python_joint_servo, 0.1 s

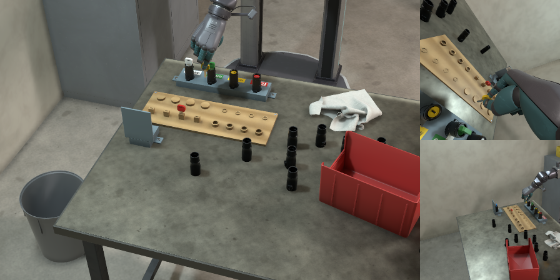R joints 1 81 133 -18 -44 4, 767 -57 118, 0 -26 -97, 100 -4 1, 0, tips 16 45 122, 16 60 122, 6 37 81, -8 29 64, -17 31 57. Torso joints 676. Base. Camera 2237 465 1192, -71 -25 -66, -31 95 -3
arm.servo_j([0.026, 1.417, 0.133, -0.313, -0.773, 0.076])
arm.gripper.move(0.000)
arm.move_thumb(0.016, 0.045, 0.122)
arm.move_index(0.016, 0.060, 0.122)
arm.move_middle(0.006, 0.037, 0.081)
arm.move_ring(-0.008, 0.029, 0.064)
arm.move_little(-0.017, 0.031, 0.057)
torso.move(0.676)
base.move(0.000, 0.000, 0.000)

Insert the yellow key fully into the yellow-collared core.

arm.servo_j([-0.040, 1.420, 0.100, -0.366, -0.806, 0.167])
arm.move_thumb(0.017, 0.064, 0.113)
arm.move_index(0.019, 0.046, 0.118)
arm.move_middle(0.006, 0.036, 0.078)
arm.move_ring(-0.008, 0.028, 0.063)
